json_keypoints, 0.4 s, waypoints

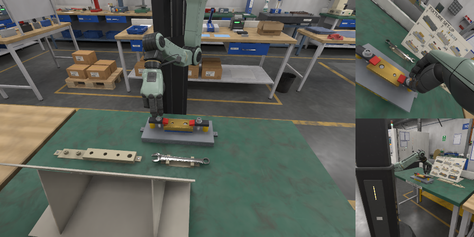R 280 -414 965, 1 0 -100, 70 -71 0, 9, tips 19 41 149, 31 67 150, 8 71 150, -13 51 69. Base. Camera 743 -728 1367, -58 53 -62, 67 74 0
{"arm": {"points": [279.1, -414.1, 1084.6, 269.7, -403.7, 964.5, 290.1, -424.4, 964.6], "thumb": [19.2, 40.7, 148.6], "index": [30.6, 66.8, 150.0], "middle": [8.1, 71.0, 149.6], "ring": [-13.2, 51.2, 69.2]}, "base": [0.0, 0.0, 0.000]}

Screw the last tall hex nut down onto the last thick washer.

{"arm": {"points": [278.7, -415.3, 1069.3, 272.5, -407.9, 949.3, 286.4, -422.3, 949.3], "thumb": [20.5, 46.7, 146.4], "index": [30.1, 63.2, 148.6], "middle": [8.0, 68.4, 148.5], "ring": [-13.2, 51.3, 69.2]}}
